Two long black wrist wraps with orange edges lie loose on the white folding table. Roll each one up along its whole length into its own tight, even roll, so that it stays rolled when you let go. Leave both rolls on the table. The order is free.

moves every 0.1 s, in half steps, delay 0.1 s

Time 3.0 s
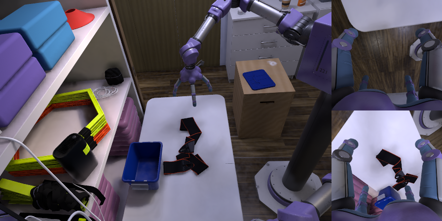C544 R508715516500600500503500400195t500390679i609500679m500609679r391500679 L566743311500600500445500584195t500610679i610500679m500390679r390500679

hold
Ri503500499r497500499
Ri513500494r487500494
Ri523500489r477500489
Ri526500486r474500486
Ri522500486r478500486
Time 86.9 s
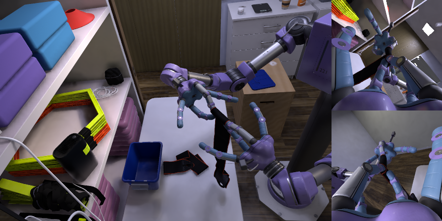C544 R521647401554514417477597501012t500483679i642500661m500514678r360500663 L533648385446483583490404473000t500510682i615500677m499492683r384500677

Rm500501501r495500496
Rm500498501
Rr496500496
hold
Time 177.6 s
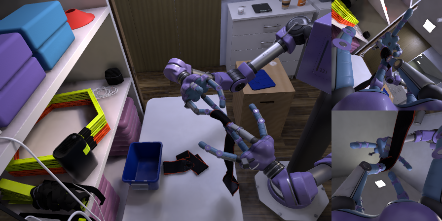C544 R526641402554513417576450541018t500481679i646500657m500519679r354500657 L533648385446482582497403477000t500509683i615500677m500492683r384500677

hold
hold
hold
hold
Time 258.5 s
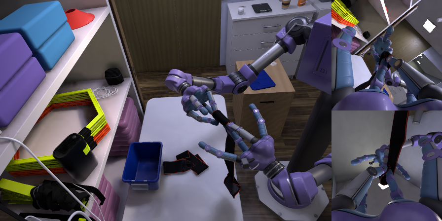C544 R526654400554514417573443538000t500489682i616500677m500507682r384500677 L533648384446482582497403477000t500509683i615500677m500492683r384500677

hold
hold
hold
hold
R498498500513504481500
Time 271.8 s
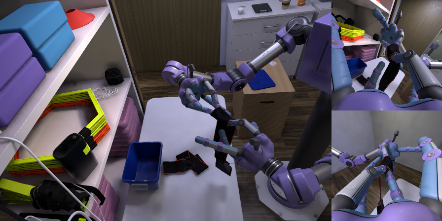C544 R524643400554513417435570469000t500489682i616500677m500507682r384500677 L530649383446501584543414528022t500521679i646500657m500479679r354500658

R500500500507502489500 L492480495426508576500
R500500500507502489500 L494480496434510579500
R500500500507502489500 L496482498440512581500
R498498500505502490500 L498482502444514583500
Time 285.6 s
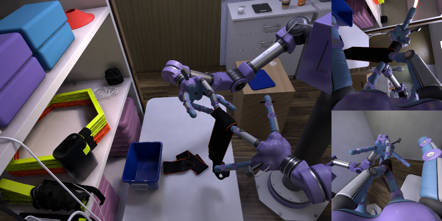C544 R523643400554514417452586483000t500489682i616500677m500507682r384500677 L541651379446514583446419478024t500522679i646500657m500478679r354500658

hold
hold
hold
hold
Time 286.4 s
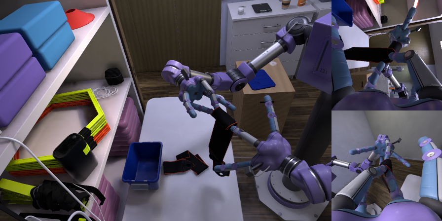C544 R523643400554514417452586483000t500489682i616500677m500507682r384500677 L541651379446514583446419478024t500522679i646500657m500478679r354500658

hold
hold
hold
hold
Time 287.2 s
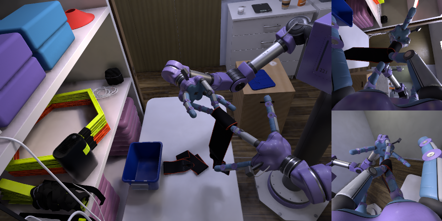C544 R523643400554514417452586483000t500489682i616500677m500507682r384500677 L541651379446514583446419478024t500522679i646500657m500478679r354500658

hold
hold
hold
hold
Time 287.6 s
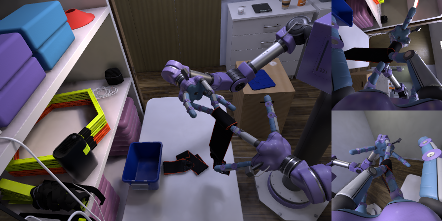C544 R523643400554514417452586483000t500489682i616500677m500507682r384500677 L541651379446514583446419478024t500522679i646500657m500478679r354500658

hold
hold
hold
hold
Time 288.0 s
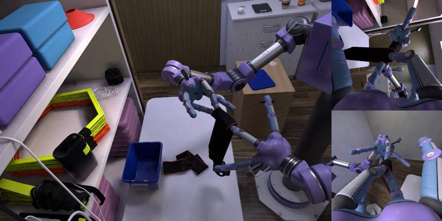C544 R523643400554514417452586483000t500489682i616500677m500507682r384500677 L541651379446514583446419478024t500522679i646500657m500478679r354500658

hold
hold
hold
hold
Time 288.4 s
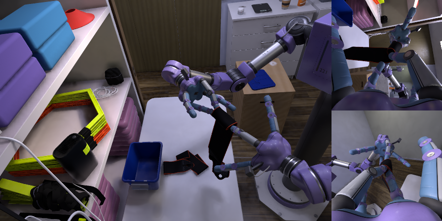C544 R523643400554514417452586483000t500489682i616500677m500507682r384500677 L541651379446514583446419478024t500522679i646500657m500478679r354500658

hold
hold
hold
hold
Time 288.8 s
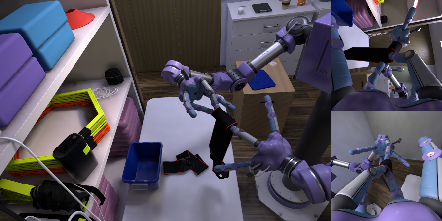C544 R523643400554514417452586483000t500489682i616500677m500507682r384500677 L541651379446514583446419478024t500522679i646500657m500478679r354500658

hold
hold
hold
hold
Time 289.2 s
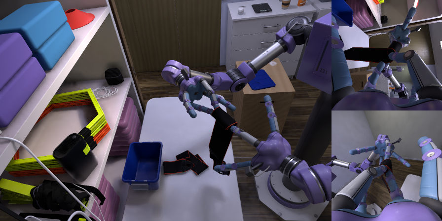C544 R523643400554514417452586483000t500489682i616500677m500507682r384500677 L541651379446514583446419478024t500522679i646500657m500478679r354500658

hold
hold
hold
hold
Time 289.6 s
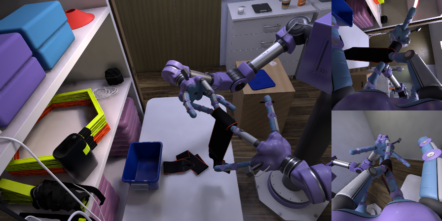C544 R523643400554514417452586483000t500489682i616500677m500507682r384500677 L541651379446514583446419478024t500522679i646500657m500478679r354500658

hold
hold
hold
hold
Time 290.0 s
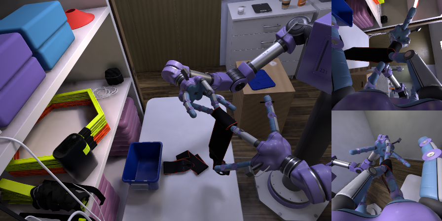C544 R523643400554514417452586483000t500489682i616500677m500507682r384500677 L541651379446514583446419478024t500522679i646500657m500478679r354500658

hold
hold
hold
hold
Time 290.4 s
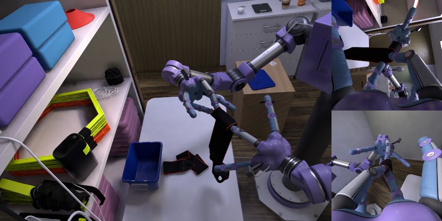C544 R523643400554514417452586483000t500489682i616500677m500507682r384500677 L541651379446514583446419478024t500522679i646500657m500478679r354500658

hold
hold
hold
hold
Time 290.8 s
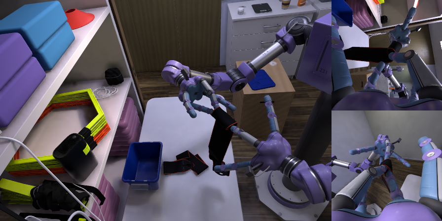C544 R523643400554514417452586483000t500489682i616500677m500507682r384500677 L541651379446514583446419478024t500522679i646500657m500478679r354500658

hold
hold
hold
hold
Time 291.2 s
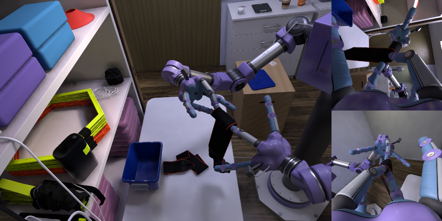C544 R523643400554514417452586483000t500489682i616500677m500507682r384500677 L541651379446514583446419478024t500522679i646500657m500478679r354500658

hold
hold
hold
hold
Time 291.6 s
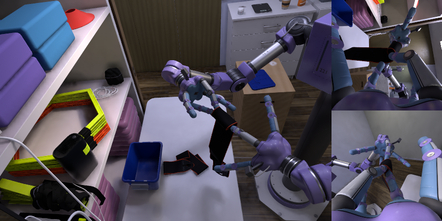C544 R523643400554514417452586483000t500489682i616500677m500507682r384500677 L541651379446514583446419478024t500522679i646500657m500478679r354500658

hold
hold
hold
hold
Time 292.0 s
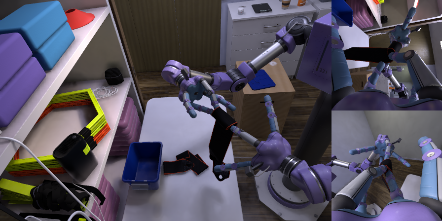C544 R523643400554514417452586483000t500489682i616500677m500507682r384500677 L541651379446514583446419478024t500522679i646500657m500478679r354500658

hold
hold
hold
hold
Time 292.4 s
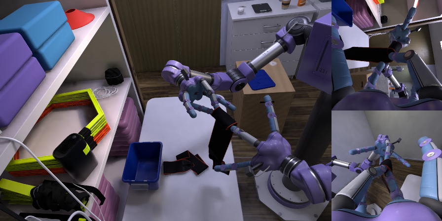C544 R523643400554514417452586483000t500489682i616500677m500507682r384500677 L541651379446514583446419478024t500522679i646500657m500478679r354500658

hold
hold
hold
hold
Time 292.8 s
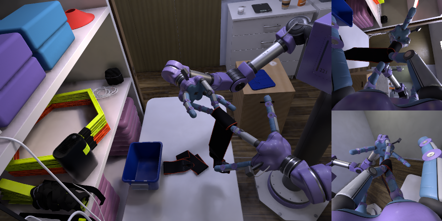C544 R523643400554514417452586483000t500489682i616500677m500507682r384500677 L541651379446514583446419478024t500522679i646500657m500478679r354500658

hold
hold
hold
hold
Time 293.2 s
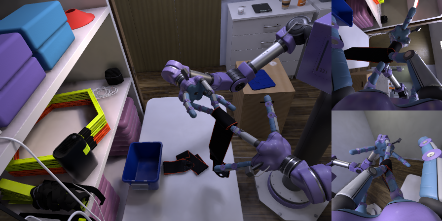C544 R523643400554514417452586483000t500489682i616500677m500507682r384500677 L541651379446514583446419478024t500522679i646500657m500478679r354500658

hold
hold
hold
hold
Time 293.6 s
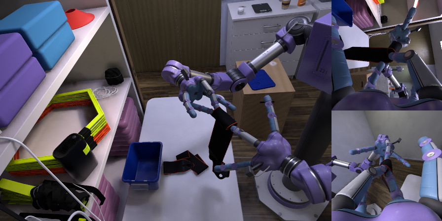C544 R523643400554514417452586483000t500489682i616500677m500507682r384500677 L541651379446514583446419478024t500522679i646500657m500478679r354500658

hold
hold
hold
hold
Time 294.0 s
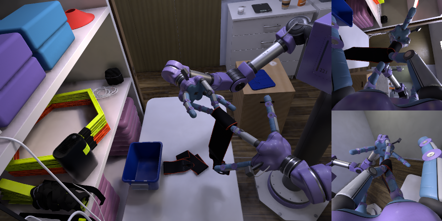C544 R523643400554514417452586483000t500489682i616500677m500507682r384500677 L541651379446514583446419478024t500522679i646500657m500478679r354500658

hold
hold
hold
hold
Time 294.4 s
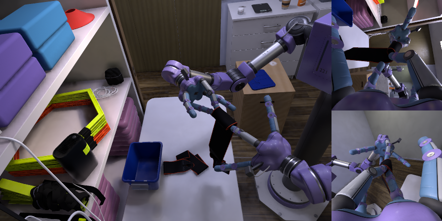C544 R523643400554514417452586483000t500489682i616500677m500507682r384500677 L541651379446514583446419478024t500522679i646500657m500478679r354500658

hold
hold
hold
hold
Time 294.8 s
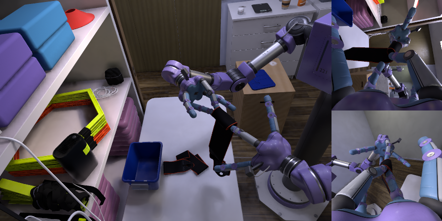C544 R523643400554514417452586483000t500489682i616500677m500507682r384500677 L541651379446514583446419478024t500522679i646500657m500478679r354500658

hold
hold
hold
hold
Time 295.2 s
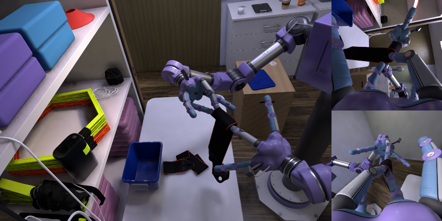C544 R523643400554514417452586483000t500489682i616500677m500507682r384500677 L541651379446514583446419478024t500522679i646500657m500478679r354500658

hold
hold
hold
hold
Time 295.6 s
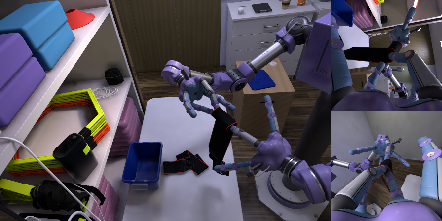C544 R523643400554514417452586483000t500489682i616500677m500507682r384500677 L541651379446514583446419478024t500522679i646500657m500478679r354500658

hold
hold
hold
hold
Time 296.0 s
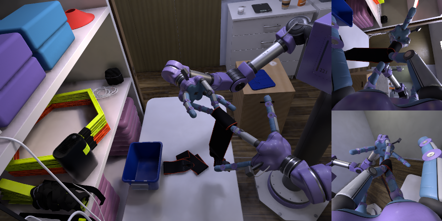C544 R523643400554514417452586483000t500489682i616500677m500507682r384500677 L541651379446514583446419478024t500522679i646500657m500478679r354500658

hold
hold
hold
hold
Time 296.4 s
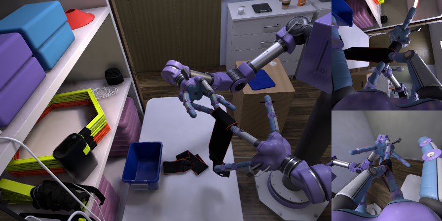C544 R523643400554514417452586483000t500489682i616500677m500507682r384500677 L541651379446514583446419478024t500522679i646500657m500478679r354500658

hold
hold
hold
hold
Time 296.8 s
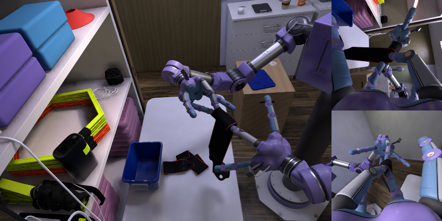C544 R523643400554514417452586483000t500489682i616500677m500507682r384500677 L541651379446514583446419478024t500522679i646500657m500478679r354500658

hold
L495500508504498496500
L491502519505498492500
L488502525
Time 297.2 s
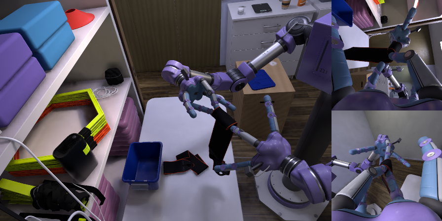C544 R523643400554514417452586483000t500489682i616500677m500507682r384500677 L540651380446514583445420477024t500522679i646500657m500478679r354500658

L484500525502500498500
L484496521
L485492519
L491492513
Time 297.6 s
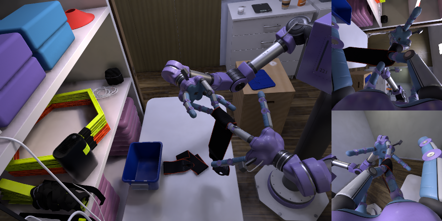C544 R523643400554514417452586483000t500489682i616500677m500507682r384500677 L537651385446514583443422476024t500522679i646500657m500478679r354500658

L495492508
hold
hold
hold
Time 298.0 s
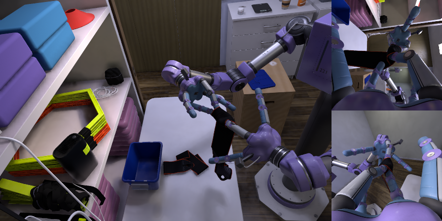C544 R523643400554514417452586483000t500489682i616500677m500507682r384500677 L536649387446514583443422476024t500522679i646500657m500478679r354500658

hold
hold
hold
hold
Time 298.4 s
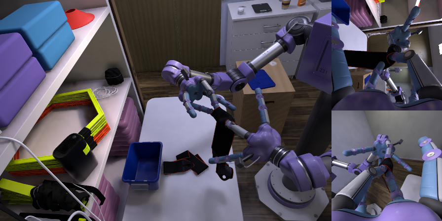C544 R523643400554514417452586483000t500489682i616500677m500507682r384500677 L536649387446514583443422476024t500522679i646500657m500478679r354500658

hold
hold
hold
hold
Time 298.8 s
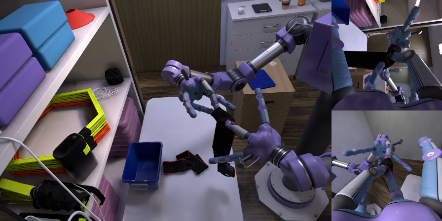C544 R523643400554514417452586483000t500489682i616500677m500507682r384500677 L536649387446514583443422476024t500522679i646500657m500478679r354500658

hold
hold
hold
hold
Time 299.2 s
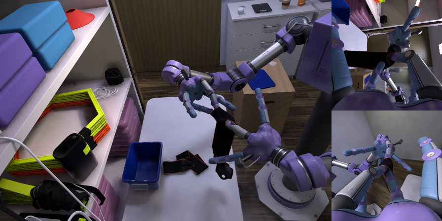C544 R523643400554514417452586483000t500489682i616500677m500507682r384500677 L536649387446514583443422476024t500522679i646500657m500478679r354500658

hold
hold
hold
hold
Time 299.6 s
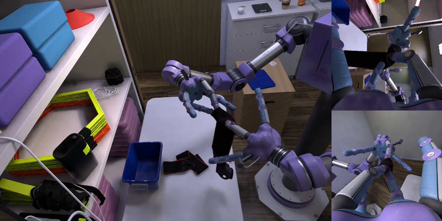C544 R523643400554514417452586483000t500489682i616500677m500507682r384500677 L536649387446514583443422476024t500522679i646500657m500478679r354500658

hold
hold
hold
hold
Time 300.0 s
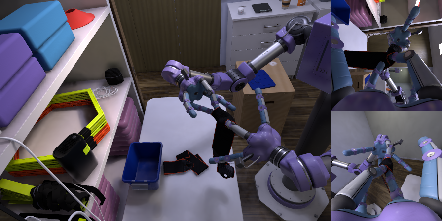C544 R523643400554514417452586483000t500489682i616500677m500507682r384500677 L536649387446514583443422476024t500522679i646500657m500478679r354500658

hold
hold
hold
hold
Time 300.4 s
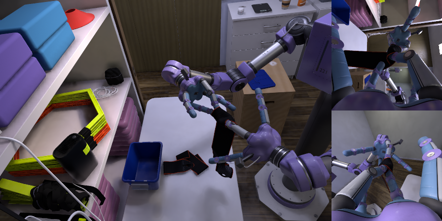C544 R523643400554514417452586483000t500489682i616500677m500507682r384500677 L536649387446514583443422476024t500522679i646500657m500478679r354500658

hold
hold
hold
hold
